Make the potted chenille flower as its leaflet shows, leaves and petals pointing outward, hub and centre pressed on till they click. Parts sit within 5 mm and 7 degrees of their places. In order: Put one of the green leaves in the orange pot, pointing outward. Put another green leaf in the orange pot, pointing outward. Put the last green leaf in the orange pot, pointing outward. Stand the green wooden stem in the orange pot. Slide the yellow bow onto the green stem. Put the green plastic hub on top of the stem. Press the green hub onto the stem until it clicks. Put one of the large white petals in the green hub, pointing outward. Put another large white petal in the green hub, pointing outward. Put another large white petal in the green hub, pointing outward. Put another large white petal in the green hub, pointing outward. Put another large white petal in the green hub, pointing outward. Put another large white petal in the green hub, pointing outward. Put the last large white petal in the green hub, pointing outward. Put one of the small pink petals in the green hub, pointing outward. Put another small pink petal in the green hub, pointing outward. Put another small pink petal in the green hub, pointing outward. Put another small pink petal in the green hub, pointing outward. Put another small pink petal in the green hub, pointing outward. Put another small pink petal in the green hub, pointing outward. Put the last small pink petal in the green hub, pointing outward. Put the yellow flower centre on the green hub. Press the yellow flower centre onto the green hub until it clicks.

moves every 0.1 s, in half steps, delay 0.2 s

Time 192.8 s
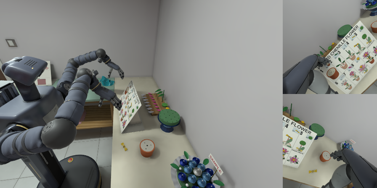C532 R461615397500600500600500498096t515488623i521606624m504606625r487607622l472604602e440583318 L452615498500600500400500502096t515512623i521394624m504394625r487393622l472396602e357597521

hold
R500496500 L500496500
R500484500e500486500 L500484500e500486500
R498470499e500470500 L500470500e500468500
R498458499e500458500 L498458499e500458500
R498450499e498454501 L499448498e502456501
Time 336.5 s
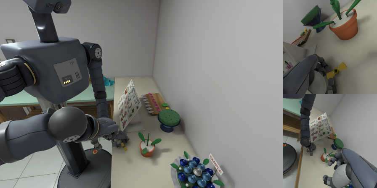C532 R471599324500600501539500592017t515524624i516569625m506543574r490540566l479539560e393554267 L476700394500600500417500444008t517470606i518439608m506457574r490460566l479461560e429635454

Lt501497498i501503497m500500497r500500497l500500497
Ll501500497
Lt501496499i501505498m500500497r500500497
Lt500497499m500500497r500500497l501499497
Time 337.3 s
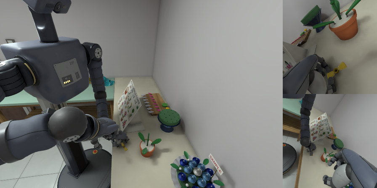C532 R471599324500600501539500592017t515524624i516569625m506543574r490540566l479539560e393554267 L477700394500600500417500444006t518469606i518439608m507457569r491460561l479460555e429635454

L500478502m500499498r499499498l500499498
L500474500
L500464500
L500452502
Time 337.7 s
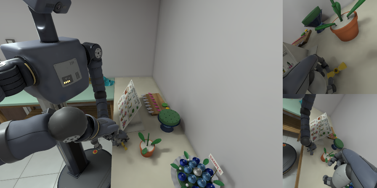C532 R472599324500600501539499592017t515524624i516569625m506543574r490540566l479539560e393554267 L477698394500600500417500444006t518469607i518439608m507456566r491460559l479460554e429635455

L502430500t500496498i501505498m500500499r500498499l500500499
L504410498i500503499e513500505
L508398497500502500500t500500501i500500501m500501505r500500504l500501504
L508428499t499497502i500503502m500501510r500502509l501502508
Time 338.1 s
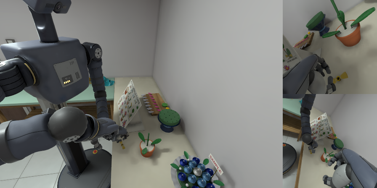C532 R472599324500600501539499592017t515524624i516569625m506543574r490540566l479539560e393554267 L477687394500600500417500444001t518466605i519444606m507456565r490459558l479459552e429635456

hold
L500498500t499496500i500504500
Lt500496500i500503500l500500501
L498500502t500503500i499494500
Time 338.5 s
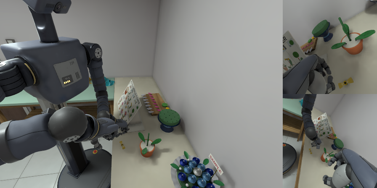C532 R472599324500600501539499592017t515524624i516569625m506543574r490540566l479539560e393554267 L478672393500600500417500445000t518464606i519446608m507457572r490460564l479461558e431635456

L487500511500504500500t500512500i498485500
L478506520500510500500t500515500i498483499
L478534520500510500500
L483562514500508500500
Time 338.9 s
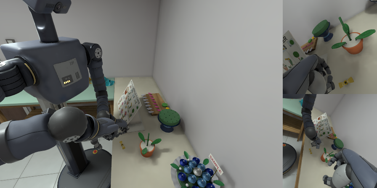C532 R472599324500600501539499592017t515524624i516569625m506543574r490540566l479539560e393554267 L478672394500600500416500445000t517463607i519445608m507457574r490460566l479461560e431635457

L491568507500506500500
L496556502
L498532500
Le506500503
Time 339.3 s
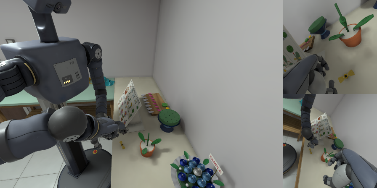C532 R471599324500600500539500592017t515524624i516569625m506543574r490540566l479539560e393554267 L473681398500600500413500451018t517476607i517430607m507457575r490460566l479461560e427634463

hold
L502498502
hold
hold
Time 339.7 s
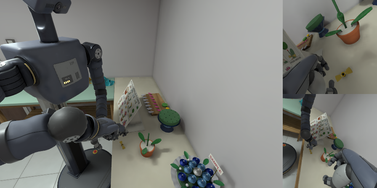C532 R471599324500600501539499592017t515524624i516569625m506543574r490540566l479539560e393554267 L473687397500600500412500452018t517476607i517430607m507457575r490460566l479461560e428634463

L502522500500502500500
L502544500
L500550500
L500546500
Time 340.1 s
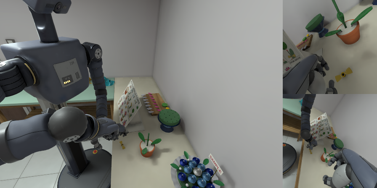C532 R471599324500600501539499592017t515524624i516569625m506543574r490540566l479539560e393554267 L473688398500600500412500452018t517476607i517430607m507457575r490460566l479461560e428634463

L500538500
L500528500
L500514500
hold
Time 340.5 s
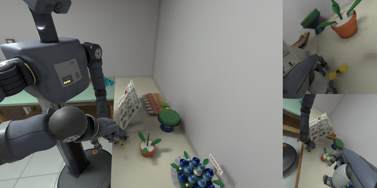C532 R472599324500600501539500592017t515524624i516569625m506543574r490540566l479539560e393554267 L473698398500600500412500452018t517476607i517430607m507457575r490460566l479461560e428634461

hold
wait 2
L500502500
hold
L500502500
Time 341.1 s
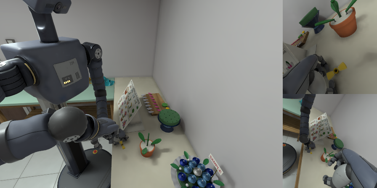C532 R472599324500600501539500592017t515524624i516569625m506543574r490540566l479539560e393554267 L473700397500600500412500452018t517476607i517430607m507457575r490460566l479461560e427634461

hold
Li500500501
hold
hold
Lt500495500i500505501
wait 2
Li501505500
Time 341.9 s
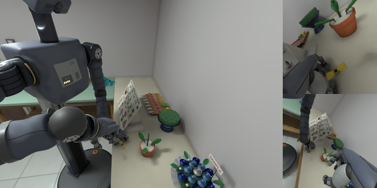C532 R471599324500600501539500592017t515524624i516569625m506543574r490540566l479539560e393554267 L474701398500600500412500452015t517474607i517432608m507457575r490460566l479461560e427634461

Lt501499500i501505500
L498500500t501498500i501505500
Lt500497500i500505500
L500502500t500499500i499500500
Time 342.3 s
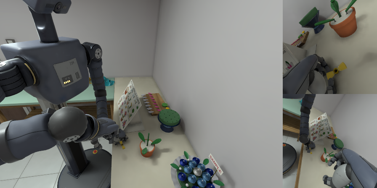C532 R471599324500600501539500592017t515524624i516569625m506543574r490540566l479539560e393554267 L474701398500600500412500452008t517471607i518438608m507457575r490460566l479461560e427634461

Lt500499499i500502499m500500499r500500499l500500499
Lt500497498i500503498m500500497r500500497l501500497
hold
Lt500496498i501505498m500500497r500500497
Lm500500497r500500497l500500497
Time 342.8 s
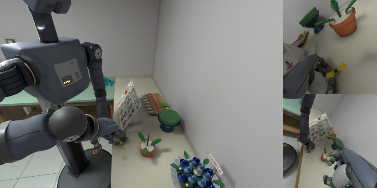C532 R471599324500600501539500592017t515524624i516569625m506543574r490540566l479539560e393554267 L473701397500600500412500452007t518470606i518439607m507457573r490460564l479461558e427634461

Lm500500497
Lm500500497r500500497
L500496500t500498499m500500497r500499497l500499498
L500488500
L500480502498500502500m500500497
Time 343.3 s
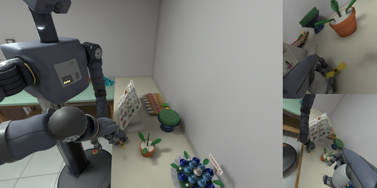C532 R471599324500600501539500592017t515524624i516569625m506543574r490540566l479539560e393554267 L473701398500600500412500452006t518469606i518439607m507456569r490460561l479461555e427634461

L500478500496502502500m500499498r500499499l500499499
L500472500494508499500
L502462498491518495500
L502450498500526484500r499499499
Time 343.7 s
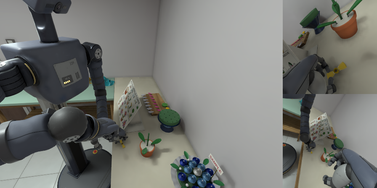C532 R472599324500600501539499592017t515524624i516569625m506543574r490540566l479539560e393554267 L473697398499600499412499453006t518469607i518439608m507456565r490459558l479460553e427634462

L502442500515528468500
L504434504524526457500e517496512
L509428509525522449500e522496514
L518422514517516452500e520494522
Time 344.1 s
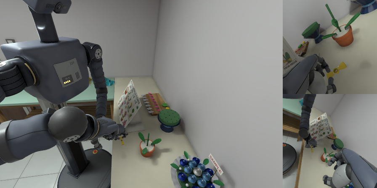C532 R472599324500600501539500592017t515524624i516569625m506543574r490540566l479539560e393554267 L474687397512599500406511469006t518469607i518439608m507456565r490458558l478459553e428633469

L526412521502506460500e521490532
L533404525493504471500e520488538
L535402523494506481500e502490538
L530398517503512488500
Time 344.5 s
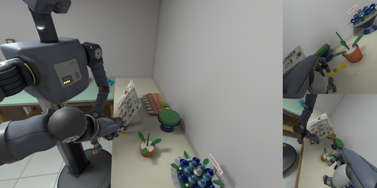C532 R471599323500600501539499592017t515524624i516569625m506543574r490540566l479539560e393554267 L478672400541591508411542483006t518469607i518439608m507456565r490458557l478459553e433632474

L523396510517524490500
L520400502529532489500
L516406496535538488500
L529422487534532499500e560488496
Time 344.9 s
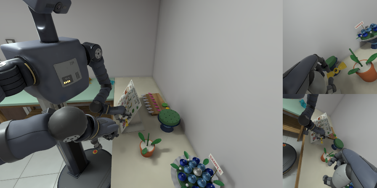C532 R471599324500600501539499592017t515524624i516569625m506543574r490540566l479539560e393554267 L486646404554584504416554493006t518469607i518439608m507456565r490458557l478459553e436629481

L555444470528518515500e568500453
L576472458515500531500e558510416
L582504453500482540500e538512400
L580528458489470545500e524510399
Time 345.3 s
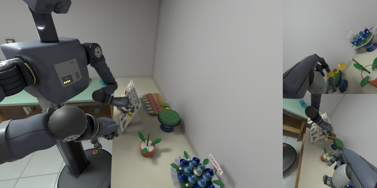C532 R471598324500600500539500592017t515524624i516569625m506543574r490540566l479539560e393554267 L491631403557581511419554523006t518469607i518439608m507456565r490458557l478459552e449627479

L575540464480464544500e519504410
L569544469474464543500e522496425
L567548471472466539500e519492436
L552550479477474531500
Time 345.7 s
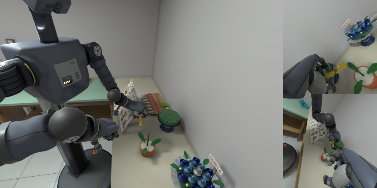C532 R472599323500600501539499592017t515524624i516569625m506543574r490540566l479539560e393554267 L509634392523596514403523505006t518469607i518439608m507455565r490458557l478459552e456629457

L527550489488486515500
L508540497494494505500
hold
L498504502500500498500
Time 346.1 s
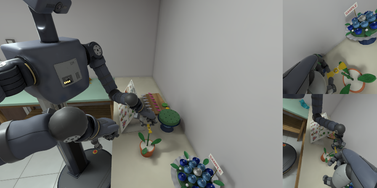C532 R472599324500600501539500592017t515524624i516569625m506543574r490540566l479539560e393554267 L519645387499600501401499485006t518469607i518439608m507455565r490458557l478459552e458628447

L500500502
hold
Lt499498498
L500500500
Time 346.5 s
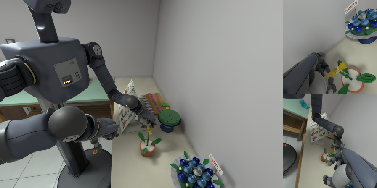C532 R471599324500600500539500592017t515524624i516569625m506543574r490540566l479539560e393554267 L519647387499600500401499484006t518469607i518439608m507455565r490458557l478459552e456629448

L498508498498506496500
L498516496493512493500e501500534
L500520498495510494500e508498537
L502518502498504498500e510496523
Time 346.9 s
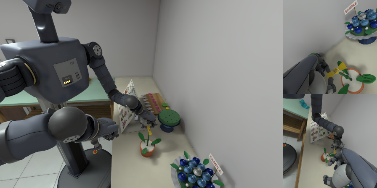C532 R472599324500600501539499592017t515524624i516569625m506543574r490540566l479539560e393554267 L519648387500600499401500486006t518469607i518439608m507455565r490458557l478459552e456629449

L500514500e503498512
L500510498
L500510500
L500510500
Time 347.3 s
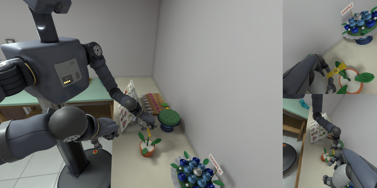C532 R472599324500600500539500592017t515524624i516569625m506543574r490540566l479539560e393554267 L519652386503600497401502490006t518469606i518439608m507455565r490458557l478459552e458628454

L500510502
L500510500
L500506500
hold
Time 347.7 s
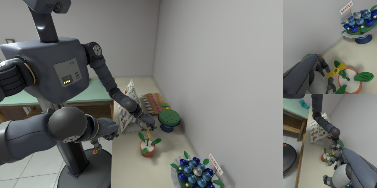C532 R471599324500600501539499592017t515524624i516569625m506543574r490540566l479539560e393554267 L519654386503600497401502490006t518469606i518439608m507455565r490458557l478459552e457629455

hold
L500512500
L500524502
L498532502
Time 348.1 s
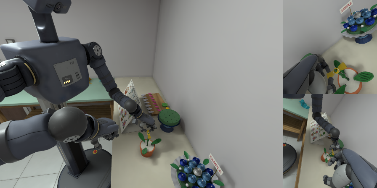C532 R471599324500600501539499592017t515524624i516569625m506543574r490540566l479539560e393554267 L519655386503600497401502490006t518469606i518439608m507455565r490458557l478459552e457629455

L498534500
L500534500
L500534500
L500528500
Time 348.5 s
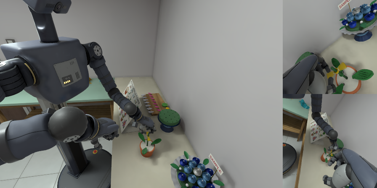C532 R472599324500600501539500592017t515524624i516569625m506543574r490540566l479539560e393554267 L519661386502600497400502490006t518469606i518439608m507455565r490458557l478459552e455629455

L500522500
L500512500
hold
hold
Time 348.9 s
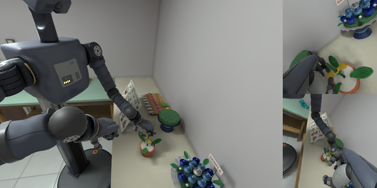C532 R472599324500600501539500592017t515524624i516569625m506543574r490540566l479539560e393554267 L519667386503600497400502490006t518469606i518439608m507455565r490458557l478459552e453630456

Lt499499499i501504498
Li500501500
Lt500501500i500499500
Lt500503500i499498500
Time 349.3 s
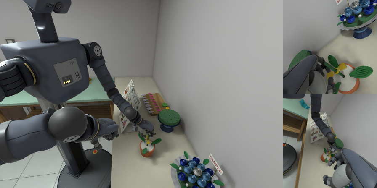C532 R471599324500600501539500592017t515524624i516569625m506543574r490540566l479539560e393554267 L519668386503600497401502490006t518469606i518439608m507455565r490458557l478459552e453630456

Lt500504500i499496499
Lt500505501i499496500
Lt499505500i499493500m500501504r500501504l501501502
Lt500504500m500500506l501502503
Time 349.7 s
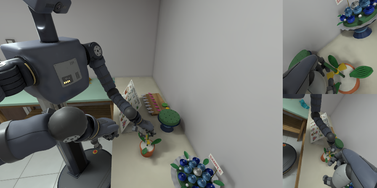C532 R472599324500600501539500592017t515524624i516569625m506543574r490540566l479539560e393554267 L519668386503600497401502490011t517472606i518436608m507455565r490458557l478459552e453630456

Lm500501507l500501506
Lm500500505r500500502
L500496500m500500503r500500502
L500484500m500500502r500500502
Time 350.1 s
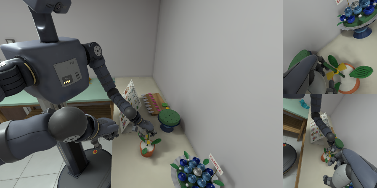C532 R472599324500600501539500592017t515524624i516569625m506543574r490540566l479539560e393554267 L519668386503600497401502490018t517476607i517430608m507456571r490459561l478461557e453630456

L500470500r500500502l501500501
L498464502r500500502e512496503
L498464502r500500502
L500478502
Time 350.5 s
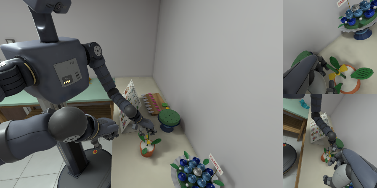C532 R472599324500600501539500592017t515524624i516569625m506543574r490540566l479539560e393554267 L519665386503600497401502490018t517477607i517430608m507457574r490459564l478460559e454630455

Lr500501501
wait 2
Lt500500501i500499502
Lt500505508i498492510
Lt502518516i498479516
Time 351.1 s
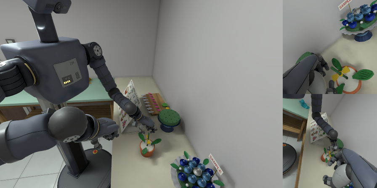C532 R472599324500600501539499592017t515524624i516569625m506543574r490540566l479539560e393554267 L519660386503600497401502490018t517477607i517430608m507457574r490460566l479461559e455629456

Lt499529515i499472513
Lt500529508i500477506
Lt498519501i501487500
Lt498508499i501494499
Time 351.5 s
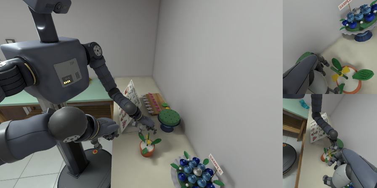C532 R472599324500600501539500592017t515524624i516569625m506543574r490540566l479539560e393554267 L519660386503600497401502490045t518493622i514409624m507457574r490460566l479461559e455629456

Li500497499
Lt499501500
hold
hold
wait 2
